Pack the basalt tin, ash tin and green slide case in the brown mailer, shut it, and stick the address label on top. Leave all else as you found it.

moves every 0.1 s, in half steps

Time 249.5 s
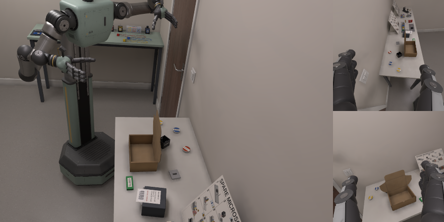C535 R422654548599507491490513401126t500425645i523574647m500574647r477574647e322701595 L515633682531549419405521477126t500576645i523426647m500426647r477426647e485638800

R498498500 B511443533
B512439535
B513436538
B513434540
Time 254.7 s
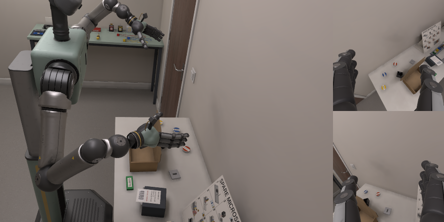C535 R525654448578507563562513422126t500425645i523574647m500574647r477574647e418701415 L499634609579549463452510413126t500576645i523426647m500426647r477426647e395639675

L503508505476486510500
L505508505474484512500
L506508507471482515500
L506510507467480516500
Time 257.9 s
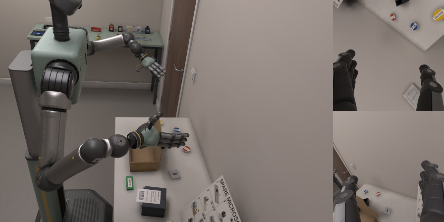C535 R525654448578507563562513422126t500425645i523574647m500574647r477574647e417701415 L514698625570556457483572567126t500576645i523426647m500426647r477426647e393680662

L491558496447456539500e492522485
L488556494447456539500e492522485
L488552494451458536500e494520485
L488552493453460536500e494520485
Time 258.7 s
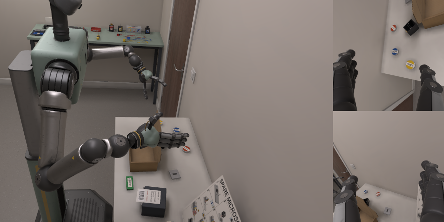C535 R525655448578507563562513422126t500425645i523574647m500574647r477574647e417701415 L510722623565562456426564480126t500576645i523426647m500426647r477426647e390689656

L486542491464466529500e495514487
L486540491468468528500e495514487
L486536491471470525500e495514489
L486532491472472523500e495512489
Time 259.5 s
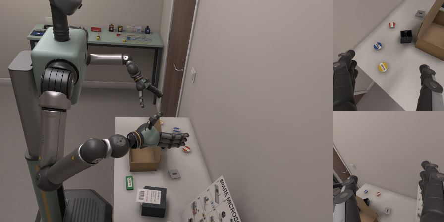C535 R525654448578507563562513422126t500425645i523574647m500574647r477574647e418701415 L505738619560566455430516430126t500576645i523426647m500426647r477426647e387694651

L490518494485484514500
L493512496488488511500
L493510496492490508500
L493508497493492506500e498498500
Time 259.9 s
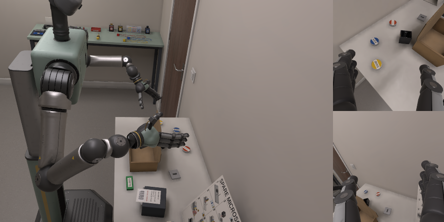C535 R525654448578507563562513422126t500425645i523574647m500574647r477574647e418701415 L503742618559567454437503423126t500576645i523426647m500426647r477426647e387696649

L496504499495494505500
L496502499
hold
hold
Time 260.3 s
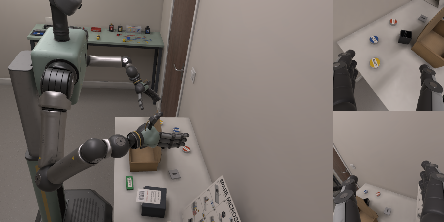C535 R525654448578507563562513422126t500425645i523574647m500574647r477574647e418701415 L503743618559567454439500421126t500576645i523426647m500426647r477426647e387696649

L498498500
hold
hold
hold
L496496501
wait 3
Lt500504497i500501499m500501499r500501499
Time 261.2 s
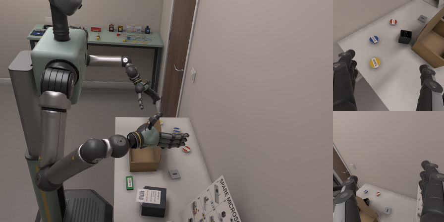C535 R525654448578507563562513422126t500425645i523574647m500574647r477574647e418701415 L503742618559567454439500421126t500576645i523426647m500426647r477426647e387696649

Lt500497501i500509503m500509503r500513504
Li500509503m500509503r500515505
Lt500494502i500510503m500510503r500515504
Lr500516503
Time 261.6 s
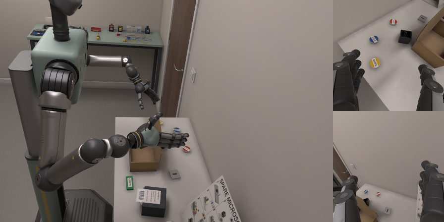C535 R525654448578507563562513422126t500425645i523574647m500574647r477574647e418701415 L503742618559567454439500421119t500573646i523436649m500436649r477441651e387696649

Lt500496501i500505500m500505500r500516502
Lt500496501i500504500m500504500r500516502
Lt500495501i500504500m500504500r500516501
Lt500495501i500505500m500505500r500516500
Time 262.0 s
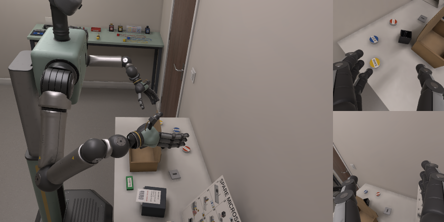C535 R525654448578507563562513422126t500425645i523574647m500574647r477574647e418701415 L503742618559567454439500421109t500568647i523441649m500441649r477460653e387696649

Lt500495501i500505500m500505500r500516500
Lt500495500i500505499m500505499r500515498
Lt500495500i500504499m500504499r500515497
Lt500494500i500505499m500505499r500515497
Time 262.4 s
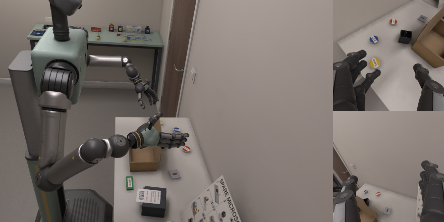C535 R525654448578507563562513422126t500425645i523574647m500574647r477574647e418701415 L503742618559567454439500421097t500562647i523447649m500447649r477478651e387696649

R498504500 Lt500493500i500505499m500505499r500515496
R502518501499504502500 Lt500492499i500506499m500506499r500514495
R505538503497506503500e476504504 Lt500491499i500505499m500505499r500514495
R505558505495510505500e458506506 Lt500490499i500505499m500505499r500514494
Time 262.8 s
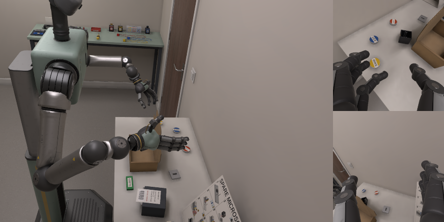C535 R526661448579509560559513420126t500425645i523574647m500574647r477574647e415702415 L503742618558567454439500421082t500553647i523454647m500454647r477495646e387696649

R503576503492514508500e449508512 Lt500489498i500504499m500504499r500513493
R499594504490516511500e440508516 Lt500491498r500513493
R493610504489518513500e428504517 Lr500512492
R482624502488520517500e420500519 Lr500511492
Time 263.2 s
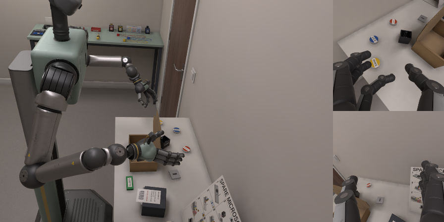C535 R526683449585521548547511413126t500425645i523574647m500574647r477574647e402703418 L503742618558567454439500421069t500544645i523457647m500457647r477510637e387696649

R467630499486520520500e414494520 Lr500508493
R452636497485522522500e408488521 Lr500505494
R439634496485522524500e409482523 Lr500504495
R429626494484522526500e413474522 Lr500503495
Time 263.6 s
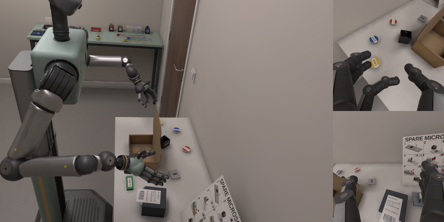C535 R515713447586541531531508405126t500425645i523574647m500574647r477574647e382701423 L503742618559567454439500421068t500543645i523457647m500457647r477517630e387696649

R420616492484520528500e419468521 Lr500503495
R416604491486518528500e426466519 Lr500502495
R418590490487516526500e437468519 Lr500502495
R424572491489512523500e448470514 Lr500502495
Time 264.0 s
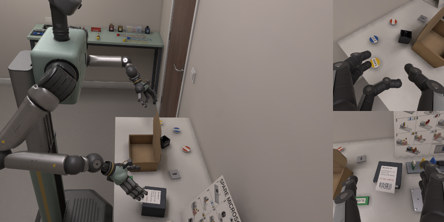C535 R497736445579560515517503401126t500425645i523574647m500574647r477574647e366694428 L503742618559567454439500421068t500543645i523457647m500457647r477520623e387696649

R437552494492508518500e462474511 Lr500501495
R454536494495506514500e473480508 Lr500501495
R475520498498504509500e487490505 Lr500501495
R491506498499502502500e496496501 Lr500501495
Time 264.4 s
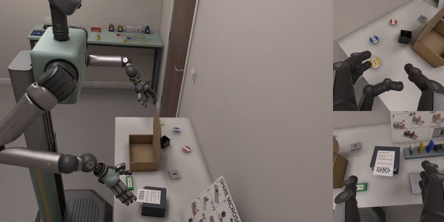C535 R489742444574567510513500401126t500425645i523574647m500574647r477574647e359689430 L503742618559567454439500421068t500543645i523457647m500457647r477522617e387696649

L500500498r500501495
Lr500501495
Lr500501495
Lr500500495
Lr500500495
R498498499 Lr500500495
Lr500500495
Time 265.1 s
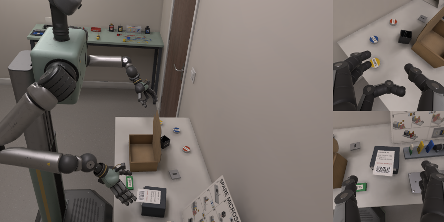C535 R489742444574567510513500401126t500425645i523574647m500574647r477574647e359689430 L503742618559567454439500421068t500543645i523457647m500457647r477523607e387696649

Lr500500495
Lr500500495
Lr500499495
Rt500501500i500499500m500499500r500499500 Lr500499496
Rt500496497i500500499m500500499r500498500 Lr500499496
Rr500485505
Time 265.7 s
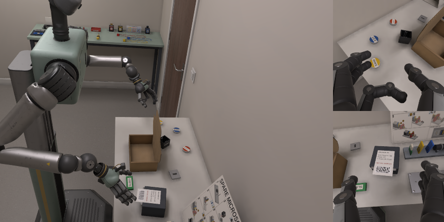C535 R489742444574567510513500401126t500424644i523573646m500573646r477572647e359689430 L503742618559567454439500421068t500543645i523457647m500457647r477522598e387696649

Rt500497497i500499499m500499499r500485504 Lr500500499
Rt500500499i500497500m500497500r500484504
Rt500502500i500496500m500496500r500484502
Rt500504501i500495500m500495500r500484502
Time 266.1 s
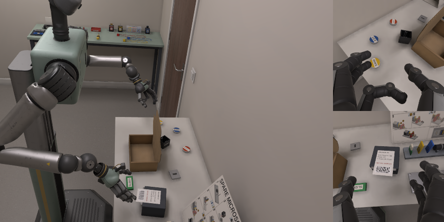C535 R489742444574567510513500401126t500423643i523570646m500570646r477555651e359689430 L503742618559567454439500421068t500543645i523457647m500457647r477522597e387696649

Rt500505501i500495500m500495500r500484501
Rt500505501i500495500m500495500r500484500
Rt500505501i500494500m500494500r500484499
Rt500506501r500485499
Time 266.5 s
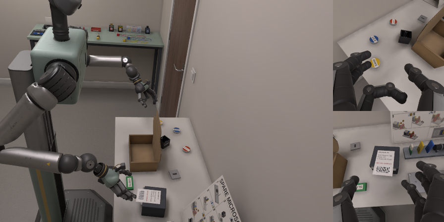C535 R489742444574567510513500401116t500429644i523562646m500562646r477533652e359689430 L503742618559567454439500421068t500543645i523457647m500457647r477522597e387696649

Rt500507501r500485498
Rt500508500r500485497
Rt500509500r500485496
R493504512500500502500r500485496 L510496491
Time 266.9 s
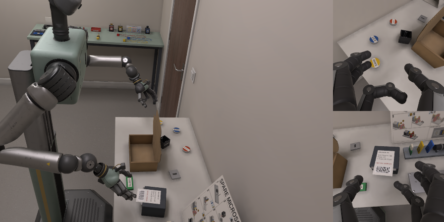C535 R489742444574567510513500401105t500438645i523561646m500561646r477516649e359689430 L503742618559567454439500421068t500543645i523457647m500457647r477522597e387696649

R486514530499500504500r500486495 L530494481502502500500
R481524552497498505500r500486494 L556494466
R477532567497498507500r500487493 L573496454502502500500
R473538578498500509500r500487493 L579502444502502500500
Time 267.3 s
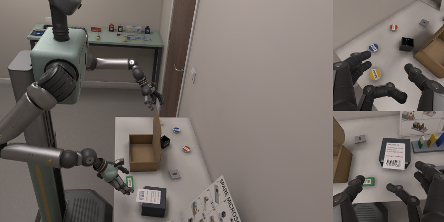C535 R484749457570571509514499401103t500440645i523561646m500561646r477499642e356692439 L516742609558567454437501422068t500543645i523457647m500457647r477522597e399699647

R472538581498500509500r500488492 L578508439502502500500
R471538579497498507500r500488492 L573514436502502500500
R473542576497498507500r500489491 L570518432504502499500
R481550568499498506500r500491492 L566524431
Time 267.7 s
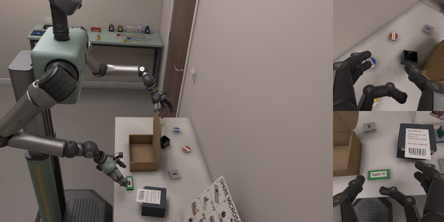C535 R479757472566574508515498401103t500441645i523561646m500561646r477487633e352696459 L531745597557568454436502423068t500543645i523457647m500457647r477522597e416703639

R491558558499498506500r500494493 L566528429502502500500
R503562540r500496494 L563530428502502500500
R517564527499500502500r500498495 L563530428
R518556514r500498495 L562532430502500500500
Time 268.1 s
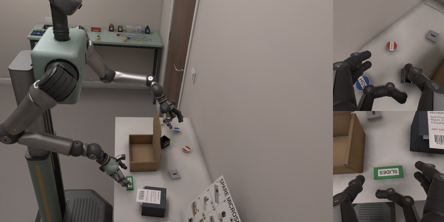C535 R480772482564577508515498401103t500441645i523561646m500561646r477480624e356701470 L547753580556569454435502424068t500543645i523457647m500457647r477522597e431706627

R514540505r500498495 L560534431
R506522501r500498495 L555538436501502498500
R501506498r500499495 L547546446
Rr500499495 L541552456502500500500
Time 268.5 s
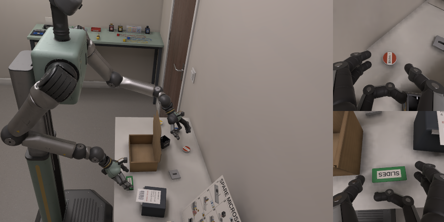C535 R482776483564577508515498401103t500441645i523561646m500561646r477478618e359703471 L559763567556569454434503425068t500543645i523457647m500457647r477522597e443705615

Rr500499495 L537556465
Rr500499495 L527550475
Rr500499495 L517536484
Rr500500495 L506520492
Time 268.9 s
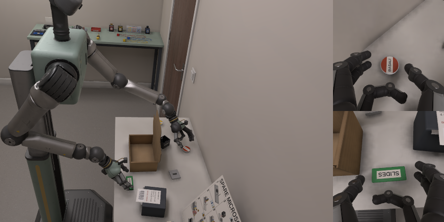C535 R482776483564577508515498401103t500441645i523561646m500561646r477477613e359703470 L564772562556569454434504425068t500543645i523457647m500457647r477522597e452702606

Rr500500495
Rr500500495
Rr500500495 L498496500
Rr500500495
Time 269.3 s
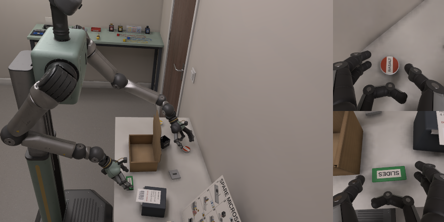C535 R482776483564577508515498401103t500441645i523561646m500561646r477477607e359703470 L565773562556569455434504425068t500543645i523457647m500457647r477522597e452701606

Rr500500495 L499506496
Rr500500495 L499520494
Rr500501495 L502526491
Rr500501495 L506526490
